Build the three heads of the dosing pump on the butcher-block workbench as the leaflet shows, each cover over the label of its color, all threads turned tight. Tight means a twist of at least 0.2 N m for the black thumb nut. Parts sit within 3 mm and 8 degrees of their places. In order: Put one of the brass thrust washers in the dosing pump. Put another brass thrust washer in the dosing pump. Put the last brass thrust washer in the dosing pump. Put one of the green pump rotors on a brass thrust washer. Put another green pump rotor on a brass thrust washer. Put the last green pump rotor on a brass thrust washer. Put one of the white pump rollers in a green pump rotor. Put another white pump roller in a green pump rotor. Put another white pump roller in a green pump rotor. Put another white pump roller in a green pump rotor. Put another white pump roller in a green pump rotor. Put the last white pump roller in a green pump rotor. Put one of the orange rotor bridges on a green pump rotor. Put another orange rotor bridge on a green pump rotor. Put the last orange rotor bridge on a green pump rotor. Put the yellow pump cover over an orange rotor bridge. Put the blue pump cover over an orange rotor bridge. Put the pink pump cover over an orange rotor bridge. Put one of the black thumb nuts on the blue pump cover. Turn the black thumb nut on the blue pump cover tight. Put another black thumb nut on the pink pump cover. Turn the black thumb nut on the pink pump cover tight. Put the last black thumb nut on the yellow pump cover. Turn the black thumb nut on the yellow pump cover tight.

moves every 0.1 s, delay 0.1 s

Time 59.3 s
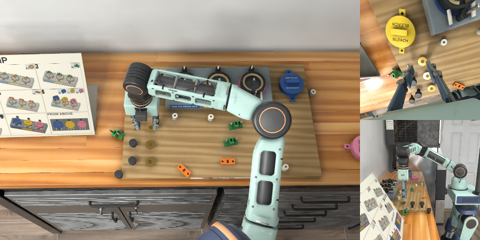C565 R477785380500600500600500494042e558719350

R525481500
R534479500
R541476500e533490484
R544475499e534492483
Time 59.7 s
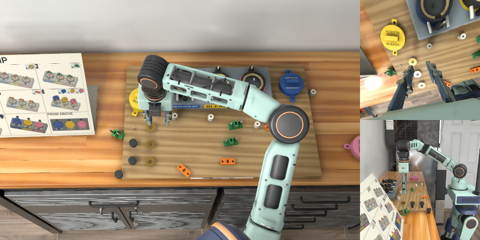C565 R489776380500600500600500494042e566714346

R543475500e532492482
R543475500e530493481
R543476500499501500500e528494480
R543476500e526495480
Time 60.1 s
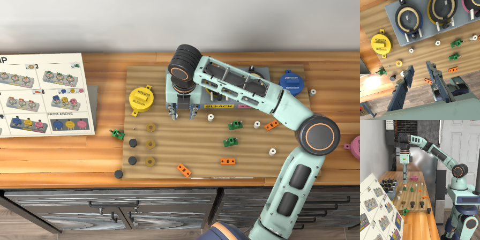C565 R508765379499600500600501494042e582711338

R544476500e524493478
R544476500500500499500e519484472
R544476500e516484472
R542477499e512486473
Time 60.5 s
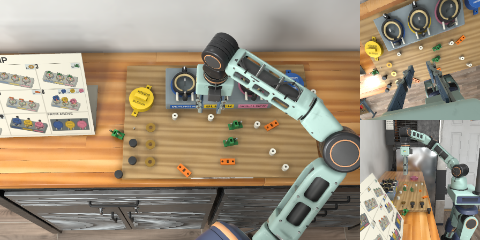C565 R528755379499600500600501494042e593707327

R540478500e509485473
R531483500e505489481
R521488500e502491487
R511495500e499494492
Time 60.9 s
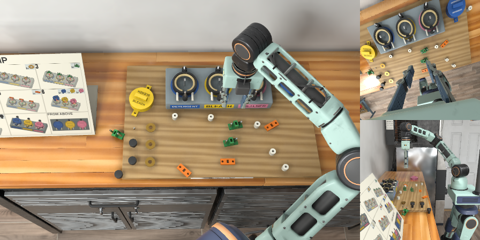C565 R543746378499600500600501494042e598701316

hold
hold
hold
R500499500
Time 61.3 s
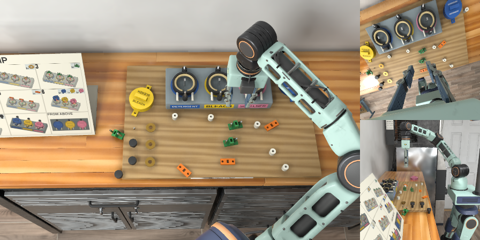C565 R545745378499600500600501494042e598700314

R501498500
R502495499501501500500
R504492498502501501500
R505489496502501501500
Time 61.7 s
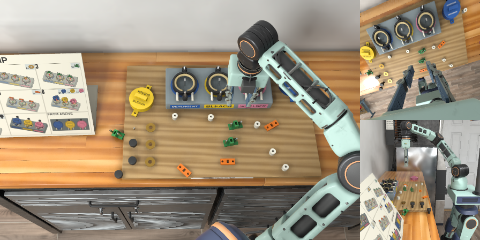C565 R545744378499600501600501493042e598699313

R507486495503501501500e502491485
R508483495504501501500e502489480
R509481493504501501500e501489478
R510479492504501502500e500489476
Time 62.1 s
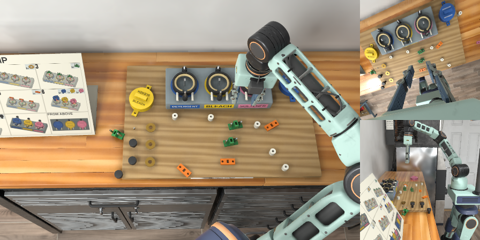C565 R549737376498600506600503492042e599696307

R509476490505501501500e499488474
R509475489506501500500e497487472
R507474487506501500500e495486470
R506475487505501500500e492485469
